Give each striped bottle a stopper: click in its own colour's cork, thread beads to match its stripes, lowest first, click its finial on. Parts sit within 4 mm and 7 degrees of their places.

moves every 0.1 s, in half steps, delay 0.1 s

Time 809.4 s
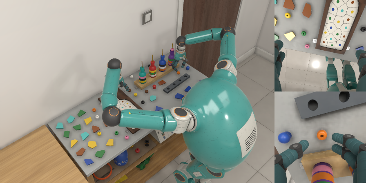C546 R562847644500600500413500450042t500470646i512529646m488529647e633768633 L460796532501600500566500575126t500575645i512426647m488426647e458750458

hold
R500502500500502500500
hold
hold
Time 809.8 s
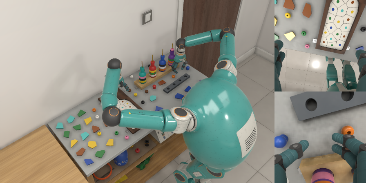C546 R562849644500600500413500451042t500470646i512529646m488529647e633769633 L460796532501600500566500575126t500575645i512426647m488426647e458750458

hold
R493482494500502500500
R483466486500508500500
R463476467500518500500
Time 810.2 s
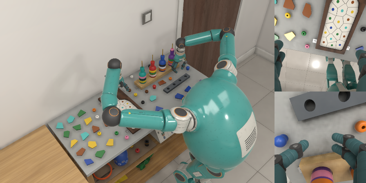C546 R561846643500600500412500452042t500470646i512529646m488529647e633768633 L460796532501600500566500575126t500575645i512426647m488426647e458750458

R447496453500524500500e455508510
R460518462500520500500
R480528481500510500500
R495522495500504500500
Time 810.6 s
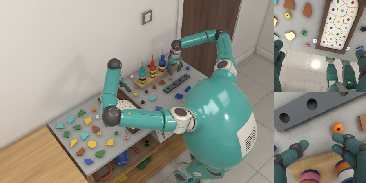C546 R553847635500600500406500465042t500470646i512529646m488529647e626769635 L460796532501600500566500575126t500575645i512426647m488426647e458750458

R498508500
hold
R500500500
R500498500500498500500
